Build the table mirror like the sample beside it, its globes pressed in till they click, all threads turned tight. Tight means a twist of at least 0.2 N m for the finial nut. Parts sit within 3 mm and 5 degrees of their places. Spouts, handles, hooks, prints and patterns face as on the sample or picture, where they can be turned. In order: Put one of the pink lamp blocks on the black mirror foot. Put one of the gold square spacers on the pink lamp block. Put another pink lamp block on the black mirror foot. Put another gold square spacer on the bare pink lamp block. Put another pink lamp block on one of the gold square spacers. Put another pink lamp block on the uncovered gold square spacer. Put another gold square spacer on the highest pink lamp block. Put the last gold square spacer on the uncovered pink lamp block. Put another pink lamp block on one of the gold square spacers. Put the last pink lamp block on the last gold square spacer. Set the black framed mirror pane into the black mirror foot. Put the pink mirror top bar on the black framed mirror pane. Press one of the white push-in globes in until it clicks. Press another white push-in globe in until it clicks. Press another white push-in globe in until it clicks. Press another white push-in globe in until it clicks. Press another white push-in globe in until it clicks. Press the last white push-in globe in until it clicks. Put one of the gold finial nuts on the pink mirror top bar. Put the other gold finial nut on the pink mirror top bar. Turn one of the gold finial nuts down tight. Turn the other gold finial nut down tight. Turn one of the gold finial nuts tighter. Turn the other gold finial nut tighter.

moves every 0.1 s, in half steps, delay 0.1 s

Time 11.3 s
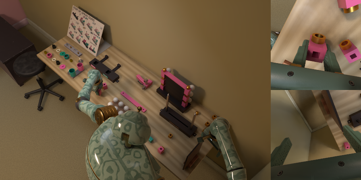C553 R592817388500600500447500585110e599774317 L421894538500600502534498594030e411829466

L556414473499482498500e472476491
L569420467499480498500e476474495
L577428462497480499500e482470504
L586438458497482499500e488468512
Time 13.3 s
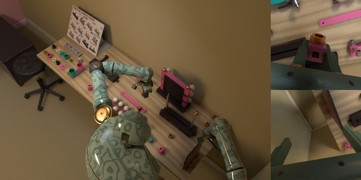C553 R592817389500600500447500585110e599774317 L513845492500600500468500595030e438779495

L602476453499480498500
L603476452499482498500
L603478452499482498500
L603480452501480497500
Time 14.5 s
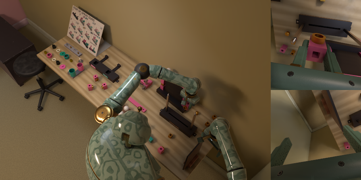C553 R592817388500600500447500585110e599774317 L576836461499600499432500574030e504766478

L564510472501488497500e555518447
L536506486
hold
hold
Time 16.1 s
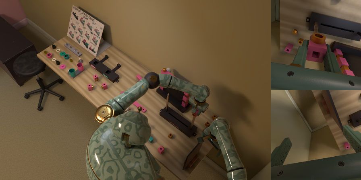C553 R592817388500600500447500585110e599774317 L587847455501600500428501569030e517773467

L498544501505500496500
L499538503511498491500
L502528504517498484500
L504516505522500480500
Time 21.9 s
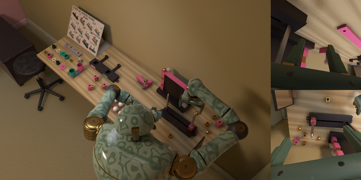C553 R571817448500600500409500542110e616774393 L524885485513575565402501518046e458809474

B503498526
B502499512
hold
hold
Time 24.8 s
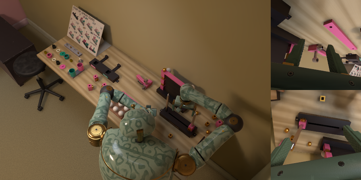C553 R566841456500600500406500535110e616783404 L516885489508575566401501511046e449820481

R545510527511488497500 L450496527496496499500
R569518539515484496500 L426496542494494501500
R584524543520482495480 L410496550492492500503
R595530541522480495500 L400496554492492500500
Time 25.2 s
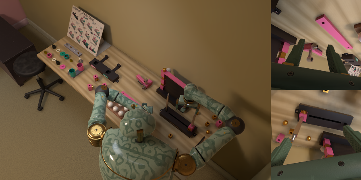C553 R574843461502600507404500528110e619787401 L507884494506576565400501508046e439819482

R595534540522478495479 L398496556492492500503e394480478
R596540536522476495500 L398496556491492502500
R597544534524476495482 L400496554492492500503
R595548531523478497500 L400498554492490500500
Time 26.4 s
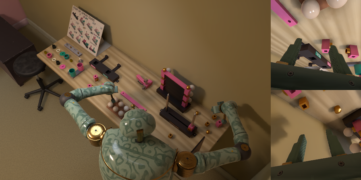C553 R629874481489586551402500479043e631819381 L445883530496587550400501491058e390812463

R519590507523480506500 L400506554492492500500
R505580503519482505500 L402510555492492500500
R496564499516486504500e488538507 L402514555492492498500
R492536500e493520504 L407522554492492498500
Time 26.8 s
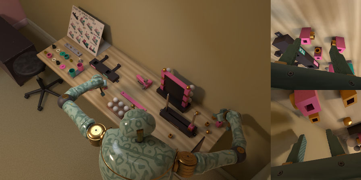C553 R634893483477577560406500465043e629831382 L424885542494590544401501484061e388813461

L414528551494492499500
L430534541494494501500
L452532529496496501500
L476522515
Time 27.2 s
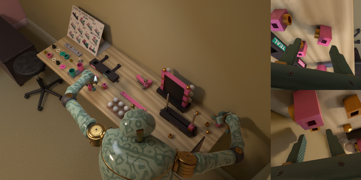C553 R633897483475574562408501462043e628834382 L406891553493592538402502478061e394817465

hold
R500498498 L500500500500500500500
hold
hold
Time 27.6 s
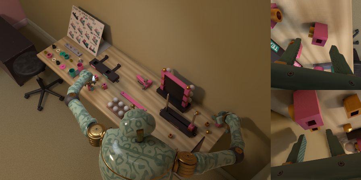C553 R633897483475574562408501462043e628834382 L403893555493593537403502478061e396819467

R499510504 L500514502
R498520510 L497530503
R495530513 L499546506
R495532511 L499552506
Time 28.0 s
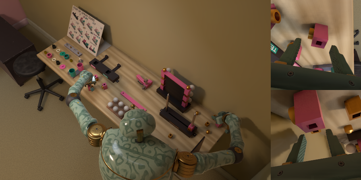C553 R633899484475574562408500462043e627835384 L403897556493593537403502477061e398821468

R496530507 L499546504
R499524506 L498534501
R500514502 L500518500
hold
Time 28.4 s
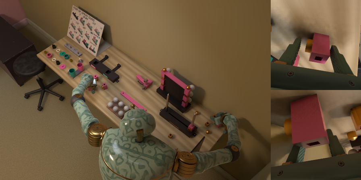C553 R633905486475574562408501462043e624839387 L403906557493593537403502478061e403827470

R498502500500498502500
R498498500500498502460 L500498500500500500460
R500500500500500502460 L500498500500500500460
R500498500500500500460 L500500500500500500460
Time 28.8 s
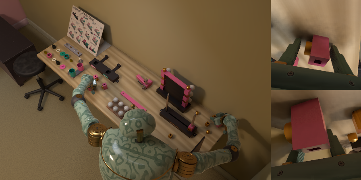C553 R632906486474574562408500462043e624840387 L402907557493593537403502477061e404827470

R500498500500500500490
R500498500500500500490 L500498500500500500460
R500500500500500500490 L500498500500500500490
R500496500 L500496500502500500490
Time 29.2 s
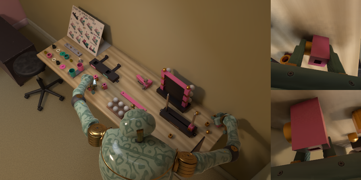C553 R632906486475574563407501462022e624840387 L402907557493593537403502477040e404828470

R500482498500498502500 L502482499500502500490e492482498
R499460498 L502462499500504500500
R493432496500494500500 L510442494500512500500
R485416492498490500500 L517430490500520500500
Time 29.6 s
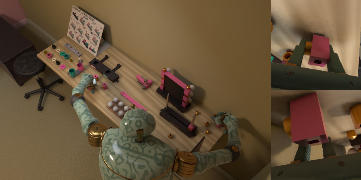C553 R632903486474573563408500462022e625838386 L403904557493593537402502479040e402824470

R473406485500486500500 L532424487500528500500
R462402478500484500500e523450464 L545424484500536500500
R453402472500484500500e521448464 L555430478498538500500
R446404468500484502500 L562434474498538500500
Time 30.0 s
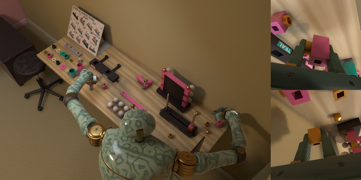C553 R627884483470574560411501454022e630829380 L409888555500592539400501498040e394817465

R440408467500482502500 L569442471500538500500
R437412464500482502500 L575446471500540500500
R433414463500484502500 L577450471498540500500
R431418461500484500500 L577454469499538498500
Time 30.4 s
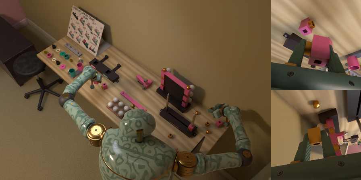C553 R615865476463574556417501444022e633820373 L423876549510592537403500526040e390812462

R427422460500482500500 L578458465499538498500e501482502
R424424459500482502500 L578458465500538500500
R422432456500482502500 L582460466500538500500
R422440456500484502500 L582462466500540500500
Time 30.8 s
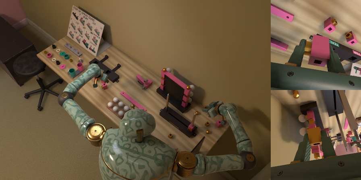C553 R601849468457574551424501435022e634815368 L439866542520592533414500551040e390809462

R431456461500486502500 L583464464498540500500
R444472468500488502500 L583464464498538500500
R467488482 L583466464500538500500
L583466464500538498500
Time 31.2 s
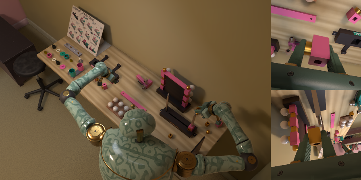C553 R587840460452574547431501428022e634812366 L456859535528592526432500573040e393807465

R499498498 L581470462500538500500e532484522
L581470462500538500500e536482523
L583470462500538500500
L583472462499538498500
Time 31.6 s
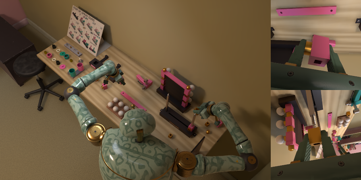C553 R585839459451574546432500427022e634812365 L473852527534592518455499589040e400804469

L581474462498538500500
L581474462500538500500
L583474462500538500500
L583476463500538498500
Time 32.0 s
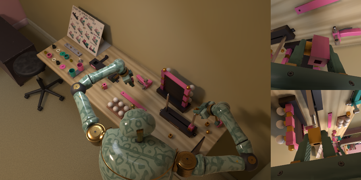C553 R585839459451574546432500427022e634812365 L491847519537593507481500598040e410802475

L584478461500538498500
L581478462500538500500e568486518
L582480460500538500500e570484515
L582482460500538500500
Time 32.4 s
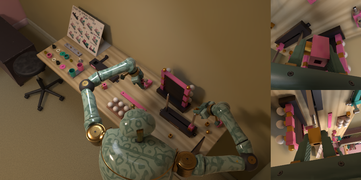C553 R585839459451574546431500427022e634812365 L508842511538593496509500600040e423800479

L582484460500538498500
L581486462500538498500
L581486462500538500500
L581490462500536500500
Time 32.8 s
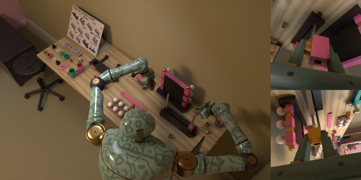C553 R585839459451574546431500427022e634812365 L525839502536592486537500593040e440799481

L582496460500536498500
L577502463500536498500
L563506468500530500500
L547508476502524500500
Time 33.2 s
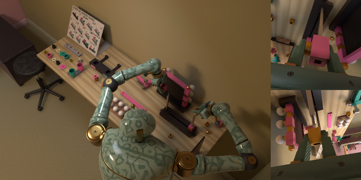C553 R585839459451574546431500427022e634812365 L542838494531592477560500580040e459799480

L526504488
L507500496500504498500
hold
hold
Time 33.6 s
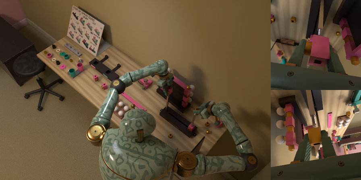C553 R585839459451574546432500427022e634812365 L549840491528593474569500573040e467800477

hold
hold
hold
R498496500
hold
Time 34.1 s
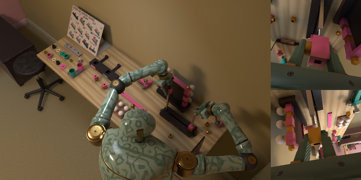C553 R585839459451574546431500427022e634812365 L549840491528592474569500573040e467801478

hold
hold
R499504498500500498507 L500504498500500500507
R499510496 L500512498
R499514496502500500500 L500520498
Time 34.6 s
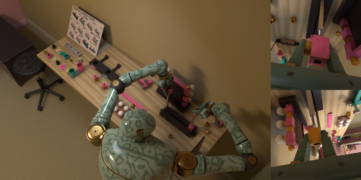C553 R585840459451574546432501427022e634812366 L549840491528592474569500573040e467801478

R499516498 L498524500
R499520498 L498530500
R499526498 L498536500e495514503
R500534498 L500540498
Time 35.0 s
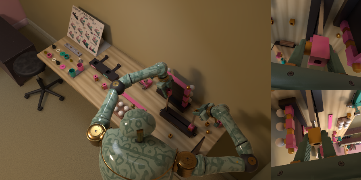C553 R585844458451574547432501427022e634813364 L549846491528592474569500573041e466804478

R500542500 L500542500
R500558500e500506498 L500544498497500495500
R500572500e500510498 L500542498492500490500
R500584500e498522500 L500532498483500484500
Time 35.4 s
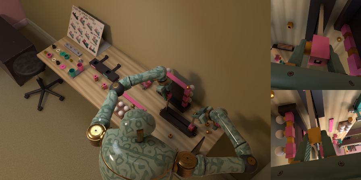C553 R585855459451574547432501427023e634815364 L549855491530591473569499573041e465809479

R500594498 L503522497478500478500
R500594498 L503520497477500476500
R500592498 L501526496479500476500
R500576498500500498500 L500542498482500481500
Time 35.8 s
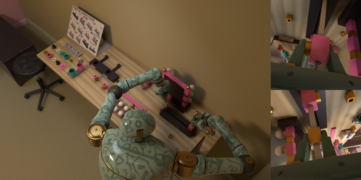C553 R585874459451573547432501427023e633820364 L549860491543581459569500573041e462818479

R500560498 L500560498489500487500
R500540498 L500580500
R500524498 L498592500499500498500
L498596500
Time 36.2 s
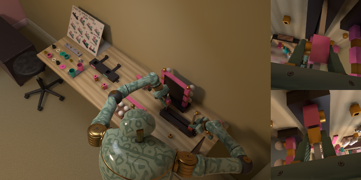C553 R585886459451573547432501427023e632825366 L550874491549574454569500573041e461829478

L500592500e521538482
L500580500
L500562500
L498542500
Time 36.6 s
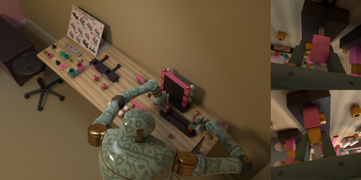C553 R585886459451574547432501427023e632826366 L550893491549573454569500573041e465837474

R500500500 L498522500
L498510500
hold
hold
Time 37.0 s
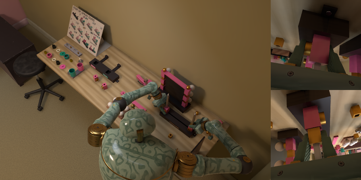C553 R585886459451574547432501427022e632826366 L550897491550574454568499573041e467840472

R500500500500500500516
hold
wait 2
R500496498
R506488493
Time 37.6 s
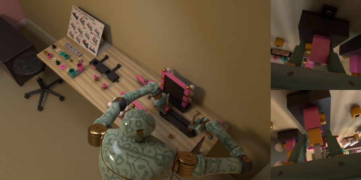C553 R585886459451574547432501427038e632826366 L550897491550574454568500573041e467840472

R513478489
R516466485
R514458483
R512458486
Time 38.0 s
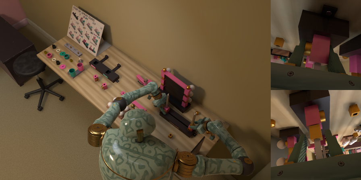C553 R588882457451574547432501427038e633824363 L550897491550574454568500573041e467840472

R508464492
R503476497
hold
hold
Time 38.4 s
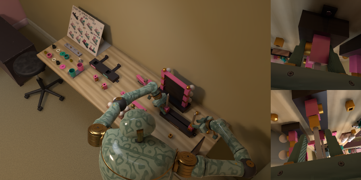C553 R589875455451574547432501427038e633821360 L550897491550574454568499573041e467840472

hold
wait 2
Re501486502
Re503476505
Re503468511
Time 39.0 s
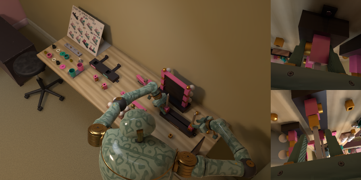C553 R589875455451574547432501427038e633820360 L550897491549574454568500573041e467840472

R500500500
Re502472511
Re502468511
Re500472508
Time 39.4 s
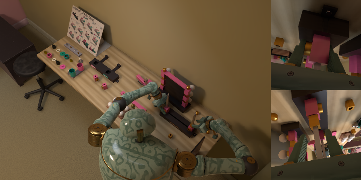C553 R589875455451574547432501427038e634814362 L550897491549574454568500573041e467840472

Re500476508
Re500470510
Re499468512
R498498500e498462518 Le500500502
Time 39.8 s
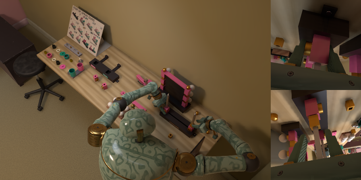C553 R589875455451574547432501427038e634808364 L550897491550574454568500573041e467840472

Re498462518
Re498472516
hold
hold
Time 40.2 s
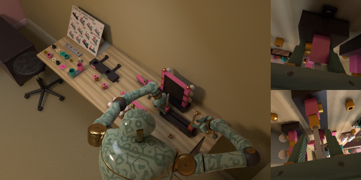C553 R589875455451574547432501427038e633801367 L550897491549574454568500573041e467840472

hold
R509502504499508498500
R519504507495518497500e500494502
R526506510491528494500e499490504
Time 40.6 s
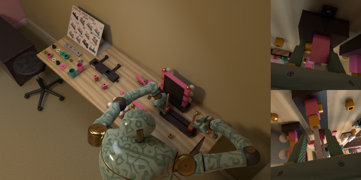C553 R590875455453574548430501428038e633800367 L550897491549574454568500573041e467840472

R534506512490532491500e498486508 L500500500500500500516
R536506513490536491500e495482513
R538508513487536493503e499490514
R538510513487538495500e499498512
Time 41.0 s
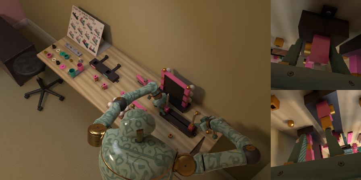C553 R597877457467579551416501445038e633797369 L550897491549574454568500573057e467840472

R538508511487538495500e498500516
R537510507487538495500e501508515
R538508511487538495504e503512513 L497496503
R538508511486538497500e500516516 L492484508e497500503
